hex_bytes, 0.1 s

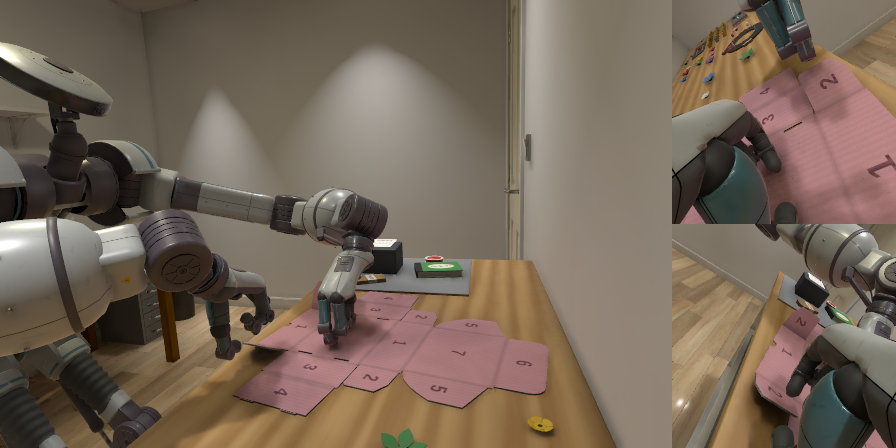R -169 305 678, 8 99 15, 44 -17 88, 21, tips 24 29 133, 25 87 135, 9 54 93. L -12 349 776, 0 100 -1, 35 1 94, 22, tips 24 -29 134, 25 -88 135, 9 -54 92. Base. Camera 351, -1 16 99, 100 6 0

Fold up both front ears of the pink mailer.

81082288B800800800D28800800800800800800800800800800800800800800800C7C800800800800800800800800800800800800
